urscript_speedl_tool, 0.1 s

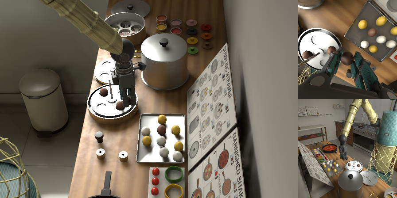R -139 1205 1250, 1 100 0, 26 0 -96, 33. Camera 1348, -3 70 72, 100 5 0

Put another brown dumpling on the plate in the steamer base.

speedl(in_tool([-0.185, -0.158, -0.061, -0.02, 0.00, -0.24]), a=5)
rq_move(180)
